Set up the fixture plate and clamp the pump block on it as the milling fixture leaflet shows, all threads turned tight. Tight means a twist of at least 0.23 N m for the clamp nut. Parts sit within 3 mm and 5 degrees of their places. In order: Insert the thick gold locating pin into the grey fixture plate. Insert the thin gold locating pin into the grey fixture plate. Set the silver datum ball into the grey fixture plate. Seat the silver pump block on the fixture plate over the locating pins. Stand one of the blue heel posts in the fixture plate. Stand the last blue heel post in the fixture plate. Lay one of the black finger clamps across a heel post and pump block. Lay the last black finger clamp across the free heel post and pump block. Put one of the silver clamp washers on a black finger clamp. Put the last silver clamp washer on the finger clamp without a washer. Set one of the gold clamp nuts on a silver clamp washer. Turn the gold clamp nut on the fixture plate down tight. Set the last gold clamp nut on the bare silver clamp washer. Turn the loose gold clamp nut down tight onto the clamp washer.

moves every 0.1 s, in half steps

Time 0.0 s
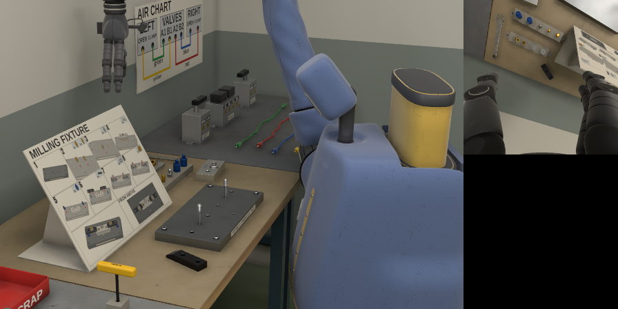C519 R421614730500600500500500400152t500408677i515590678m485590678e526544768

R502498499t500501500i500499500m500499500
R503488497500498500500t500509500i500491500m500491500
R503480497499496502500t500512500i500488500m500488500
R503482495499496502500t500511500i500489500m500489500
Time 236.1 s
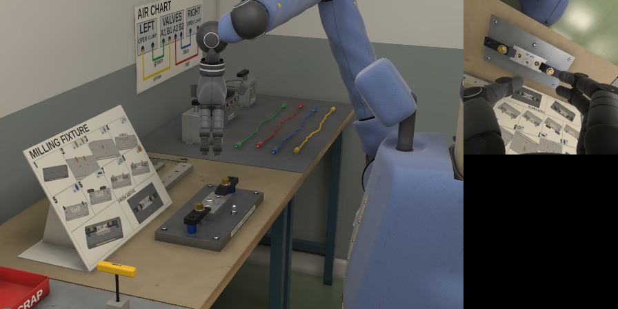C519 R488638659500600501503501400060t500458668i515540669m485540669e566546747

done
